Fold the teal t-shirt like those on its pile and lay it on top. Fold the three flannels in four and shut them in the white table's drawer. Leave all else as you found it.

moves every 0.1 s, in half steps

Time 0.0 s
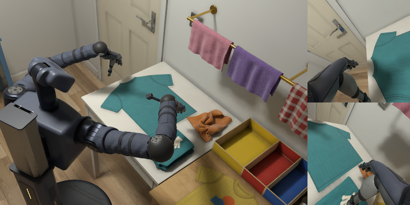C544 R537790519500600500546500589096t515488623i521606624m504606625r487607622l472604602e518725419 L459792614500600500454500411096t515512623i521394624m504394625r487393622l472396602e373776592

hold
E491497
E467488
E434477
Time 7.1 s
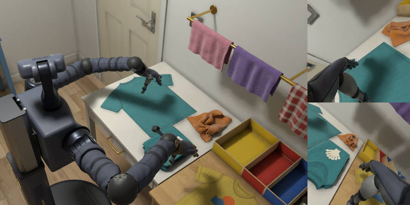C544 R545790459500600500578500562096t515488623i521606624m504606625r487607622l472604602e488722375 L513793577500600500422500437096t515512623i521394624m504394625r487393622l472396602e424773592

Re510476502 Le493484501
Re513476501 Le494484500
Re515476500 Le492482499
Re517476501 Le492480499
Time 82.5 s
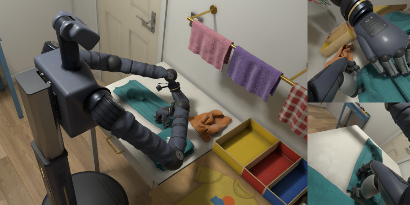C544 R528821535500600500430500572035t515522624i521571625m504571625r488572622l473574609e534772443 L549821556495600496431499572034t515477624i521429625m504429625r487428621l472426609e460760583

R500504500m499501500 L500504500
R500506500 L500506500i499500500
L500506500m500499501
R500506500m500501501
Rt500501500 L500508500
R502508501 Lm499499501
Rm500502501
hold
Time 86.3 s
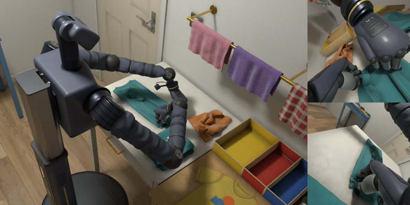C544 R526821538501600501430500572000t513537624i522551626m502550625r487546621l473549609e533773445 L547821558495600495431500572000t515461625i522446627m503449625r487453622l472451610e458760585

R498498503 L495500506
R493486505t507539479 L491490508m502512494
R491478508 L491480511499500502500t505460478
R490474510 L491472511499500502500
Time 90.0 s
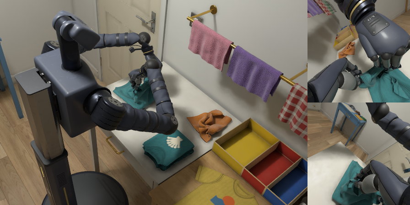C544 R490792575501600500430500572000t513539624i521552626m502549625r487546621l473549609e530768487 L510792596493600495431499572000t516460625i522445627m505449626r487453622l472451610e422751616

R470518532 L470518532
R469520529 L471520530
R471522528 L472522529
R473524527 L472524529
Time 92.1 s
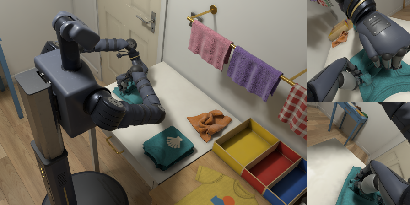C544 R471815593501600501430500572000t513539624i521552626m502549625r487546621l473549609e516769503 L493815614493600495430499571000t516460625i522445627m505449626r487453622l472451610e407758616

R499504502e503496500 L499504502500502500500
R499508502e504492501 L496510502
R499510502e506490502 L497512500
R497512500e506492502 L497510500498500499500
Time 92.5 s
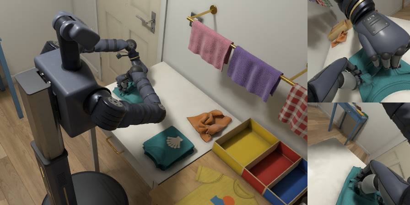C544 R471816594501600501430500572000t513539624i521552626m502549625r487546621l473549609e517768504 L492817615493600495431499572000t516460625i522445627m505449626r487453622l472451610e407758616

L499506502
L499504502
hold
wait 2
R499502502t507537480
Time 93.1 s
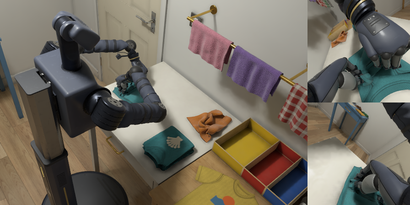C544 R471817594501600501430500572000t513539624i521552626m502549625r487546621l473549609e517767504 L492817615493600494431500572000t516460625i522445627m505449626r487453622l472451610e407759616

R499504502t505529486i498482492m503495497r500504501l499504501e506490502 L499504502t503469484i497519491m500507495r500497500l500496500
R499504502t503509496i500500499m502505499r500511501l499509501e508486503 L498504503503500500500t501490495i499502498m500496498r500492500l499491500
R500504503t502493500i500511499m501512500r500513500l499515500e506486505 L498504503t499508499i498489500m500488500r499481502l500486500
R498504503t501489501i499513500m501514501r500514500l500511500e503488505 L498504503t499512500i496487500m500488500r500486501l500486500
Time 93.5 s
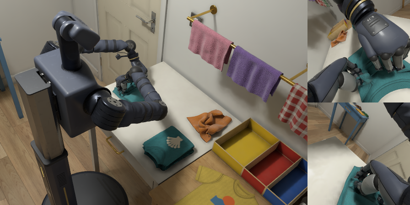C544 R471818594501600501431500572007t515537623i521558626m504558625r487558622l472561610e518765505 L492818615493600495431499572007t515463623i523440626m504441625r487439623l472440610e406759616

R496502505t501487501i499512499m501512501r500509500l501506499e503488505 L498504503t499514501i497491499m500490501r501492499
R495502506t500490500i500505499m500505500r500505500l501505500e502488507 L496502505t500508500i497494498m500493500
R494502508t501493500i500500499m500500499e500488510 L494502508t500502500m500495500r500499499l501498500
R491502511i500498500m500499500e494492511 L490502510t500499501
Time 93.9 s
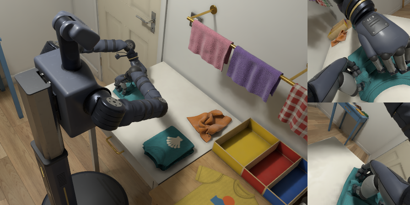C544 R469818596501600501431500572025t515526624i521566625m504566625r487565622l473567610e519762507 L490818617493600495431499572025t515473624i520432624m504433624r488435621l472433610e405759616

R487500513t500504500i500500501r500497500l500497500 L487502513t500494499i501500500m500499500r500502500l500502500
R485500516t500514497i500497499m500498499 L485502516t501485497i501506500m500504500
R482502519t501522495i500493498m500496499 L482502519t502478492i501511498m500507498
R481502518t502519495i500493498m500496499 L482502519t502479492i500511497m500507498
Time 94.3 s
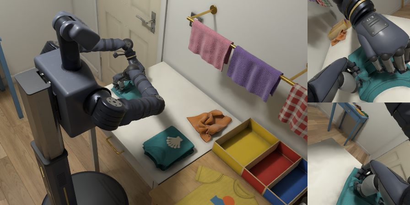C544 R466819599501600501431500572006t516541621i521561624m504563624r487562622l472564610e515761510 L487819620493600495431499572004t516456620i521437624m504437624r488437621l472435610e403758616

R482502519t501509498r500499500l500499500 L482502519t501490496i500507498m500504499r500502500l500502500
R484500518t500500501i500499500r500497500l500498500 L484500518t500498500i500504500m500501501
R485500516t499496502i500501500r500497500l500497500 L485500516t500502501i500502500
R489500511t499494503i500501501m500500501r500497500 L487502513t500504502r500502500l501502500e495492503
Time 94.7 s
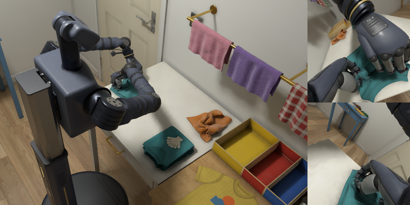C544 R463819603501600501430500572003t516543621i521560624m504561624r487560622l472561610e511761514 L484819624494600495431499572005t516457621i521437624m504438624r488439621l472437610e401758617

R490498510t499494502i500502501l500498500 L490500510t500504502i500501500e496492505
R494492508r500498500 L494492508t499505502i500500501
R495482506t500497501l500498500 L495484506i500499501m500500501r500501500
R495466503 L496468505t500503501l500501500
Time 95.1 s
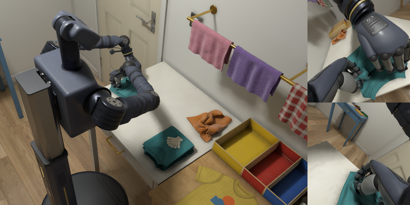C544 R461816604501600501431500572009t515537623i521561625m504561625r487557622l472559610e509760516 L482816625493600495431499572010t515463623i521437625m504438625r488441621l473438610e400756617

R496454502 L496454502t500502501r500501500l500502500
R499446502t500499500e518466506 L497446500r500501500
R497448500t500493501i500503501m500503501r500508500l500507500e523452510 L500446500
R500466500t500492501e516466505 L500466500t500507500i500499500m500497500r500493500l500493500
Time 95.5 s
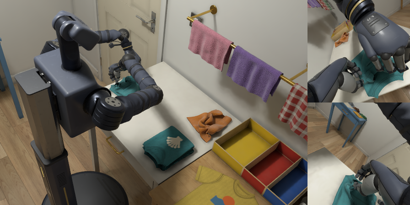C544 R461806605501600501430500572012t515535624i521562625m504562625r487559622l472560610e513753517 L482806626494600495431499572012t515464624i521437625m504438625r488442621l473440610e398752619

R500488500500500500500m500503500l500507500e506488502 L500488500l500493500
Ri500501500 Li500499500m500498500
hold
hold
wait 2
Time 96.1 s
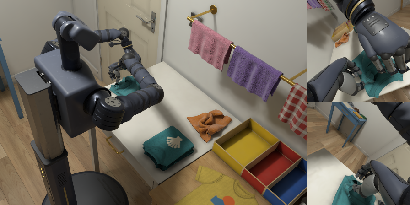C544 R461805605501600501430500572021t515529625i521564625m504565625r487565622l472567610e514751518 L481805626493600495431499572020t515471624i521436625m504435625r488435621l473433610e398751619

R513488477500506500500t500497500i500504500m500503500r500503500l500503500
R528476455500514500500t500488500i500512500m500512500r500511500l500512500
R535470446502518501500t500485500i500515500m500515500r500514500l500515500
R535470446500518503500r500511500
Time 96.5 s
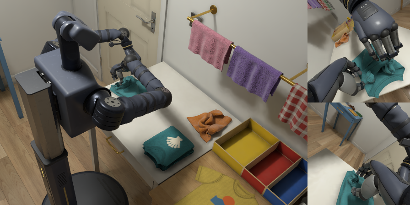C544 R466800596501600502438499579046t515517625i521578626m504578625r487577622l472581610e522750511 L482805626493600495431499572020t515471624i521436625m504435625r488435621l473433610e398751619

R535474446499516502500
R537478447497516500500
R539482447497518500500e545488449
R543486445499518502500
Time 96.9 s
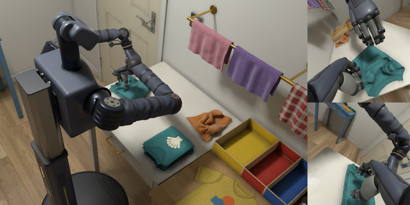C544 R475795584500600501449499586052t515513625i521580626m504580625r487580622l472583610e533749500 L481805626493600495431499572020t515471624i521436625m504435625r488435621l473433610e398752619

R545492443499518502500
R545494443499522502500
R546496445498522499500
R548496446498522499500
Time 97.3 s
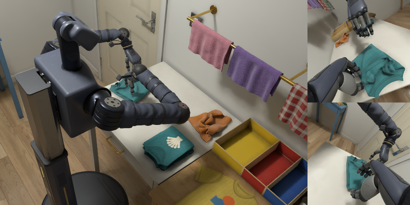C544 R485794572500600501463499593052t515513625i521580626m504580625r487580622l472583610e541749486 L482805626493600495431499572020t515471624i521436625m504435625r488435621l473433610e398752619

R551496446499522502500
R552496444499524502500
R553498442498524499500e522490431
R555498444498522499500
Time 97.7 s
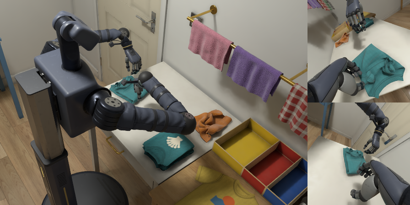C544 R496793560500600501481499598052t515513625i521580626m504580625r487580622l472583610e546749471 L482805626493600495431499572020t515471624i521436625m504435625r488435621l473433610e398751619

R556496445500522500500
R557498443500522500500
R560498443500522500500
R561498441498522499500
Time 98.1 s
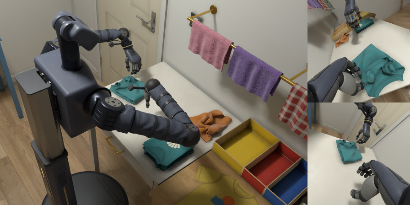C544 R509793548500600501498499600052t515513625i521580626m504580625r487580622l472583610e548747454 L482805626493600495431499572020t515471624i521436625m504435625r488435621l473433610e398751619

R563498443498524499500
R566498442499524502500
R566500442499522502500
R569500442500522500500e488472424
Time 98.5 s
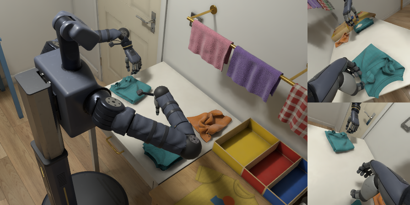C544 R524792535500600500515500599052t515513625i521580626m504580625r487580622l472583610e547744437 L482805626493600495431499572020t515471624i521436625m504435625r488435621l473433610e398751619

R570500440500522500500
R566498445498522499500
R542500467498514499500
R514500488
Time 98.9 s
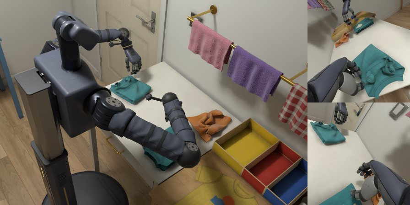C544 R535792526500600500527500596052t515513625i521580626m504580625r487580622l472583610e544739423 L482805625493600495431499572020t515471624i521436625m504435625r488435621l473433610e398751619

hold
hold
hold
hold
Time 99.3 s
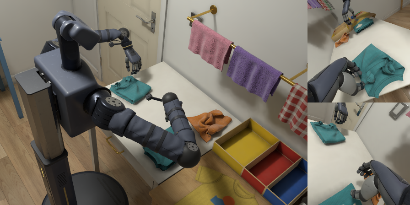C544 R535792526500600500527500596052t515513625i521580626m504580625r487580622l472583610e544739423 L482805626493600495431499572020t515471624i521436625m504435625r488435621l473433610e398751619

R504500495500502500500 L501498493500486500500t500509501i500491500m500491500r500491500l500490500
R506500492 L503496487501472498500t500518500i500482500m500484500r500488501l500485500
R509498489500504500500 L501496483501468498500t500524500i500476500m500479500r500482501l500480499
R509498489 L501496483503466500500t500526500i500475500m500477500r500479501l500480497
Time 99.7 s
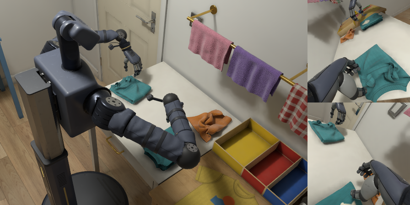C544 R536792524500600500529500596052t515513625i521580626m504580625r487580622l472583610e544738422 L482804623495600495418498557062t515492625i521413626m504416626r488418623l472414609e393751619

R509498489500504500500 L502496484503466500500t500524499i500476499m500475500r500476500l500482495
R510500487500504500500 L502498484503466500500t500516498r500482499l500488495
R510500487500504500500 L504498482502466497500r500488499l500491495
R509498489 L502498481502468497500m500497500r500494499
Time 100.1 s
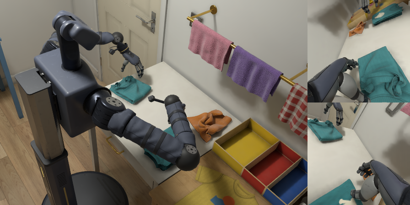C544 R538792522500600500532500595052t515513625i521580626m504580625r487580622l472583610e543737419 L483804619497600496406498534096t515512623i521394624m504395626r488395622l473398604e386750619

R507498488500504500500 L502498481501468498500
R510498487500504500500 L502498484503466500500m500499500e483488502
R510498487500504500500 L504500482503466500500
R510498487500504500500 L504498482501468498500
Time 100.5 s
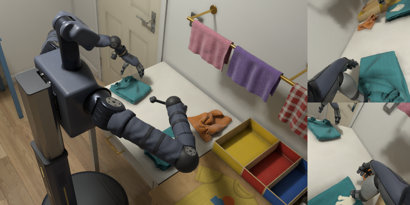C544 R541791519500600500535500594052t515513625i521580626m504580625r487580622l472583610e541736416 L484803616498600497401498510096t515512623i521394624m504394626r488393622l473398603e382748619

R510498487 L502498481501468498500
R510500487500502500500 L502500481503466500500
R510498487500504500500 L502500481503466500500
R510498487500504500500 L504500482501466498500l499498499
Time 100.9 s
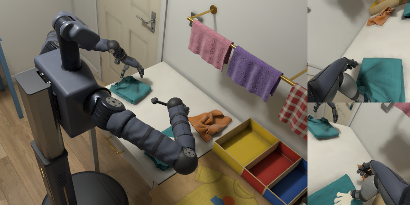C544 R542791517500600500536500593052t515513625i521580626m504580625r487580622l472583610e540735414 L484803612499600499401499488096t515512623i521394624m504394626r488393622l473398603e381749618

R510498487500504500500 L504500482501466498500
R511498486500504500500 L504500482503468500500
R511498486500504500500 L504500482503468500500
R511498486500506500500 L504502482500470500500
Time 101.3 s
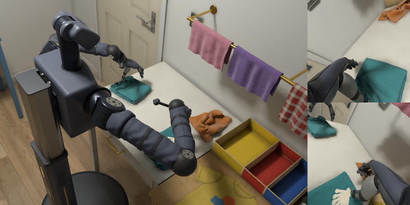C544 R545791513500600500540500592052t515513625i521580626m504580625r487580622l472583610e539734411 L485803608500600500408500461096t515512623i521394624m504394626r488393622l472396602e383753617

R511498489500506500500 L504504482500470500500
R511498489500506500500 L504506482500470500500
R511498486500506500500 L505508481500470500500
R512498484500506500500 L505508481500470500500
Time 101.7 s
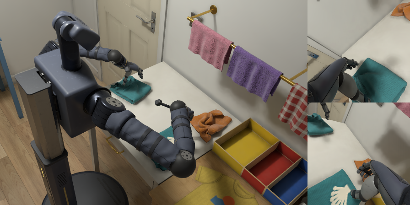C544 R547790511500600500544500590052t515513625i521580626m504580625r487580622l472583610e537732409 L486805605501600500418501443096t515512623i521394624m504394626r488393622l472396602e387759615

R512498484500504500500 L502510481500470500500
R511498486500504500500 L502510481500470500500e531524489
R511496486500506500500 L504510482499470502500e534524489
R511496486500506500500 L505510484500472503500e534526486
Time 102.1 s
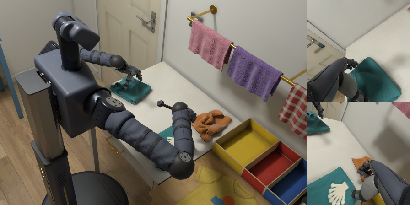C544 R550790507500600500548500588052t515513625i521580626m504580625r487580622l472583610e536731406 L487807600501600500435500424096t515512623i521394624m504394626r488393622l472396602e394765612

L503508490502482501500e521516489
hold
R498500499
hold
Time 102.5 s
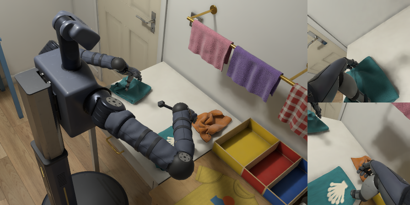C544 R551790506500600500548500588052t515513625i521580626m504580625r487580622l472583610e535730405 L487808600500600500439500421096t515512623i521394624m504394626r488393622l472396602e397767611

R500500500
L500502500
L500512500
L498524499
L498532499
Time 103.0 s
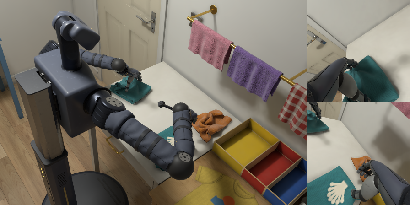C544 R551790506500600500548500588052t515513625i521580626m504580625r487580622l472583610e535730405 L487810600500600500439501421096t515512623i521394624m504394626r488393622l472396602e396768610

L500532500
L500530500
L498528499
L499518502
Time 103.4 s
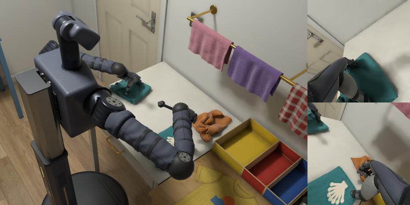C544 R551790506500600500548500588052t515513625i521580626m504580625r487580622l472583610e535730405 L487816599500600500439500421096t515512623i521394624m504394626r488393622l472396602e395770609

L500506500
hold
hold
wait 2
L499502502
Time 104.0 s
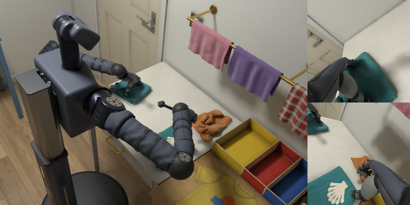C544 R551790506500600500548500588052t515513625i521580626m504580625r487580622l472583610e535730405 L487818599500600500439500421096t515512623i521394624m504393626r488393622l472396602e395770608

hold
L500504500
hold
hold
L500502500
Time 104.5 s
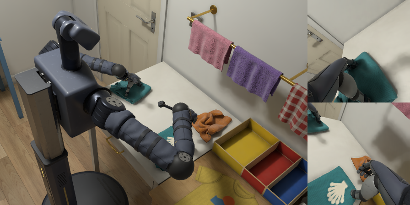C544 R551790506500600500548500588052t515513625i521580626m504580625r487580622l472583610e535730405 L487818599500600500439501421096t515512623i521394624m504393626r488393622l472396602e395770608

hold
L500504500
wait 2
L500502500
Lm500500499
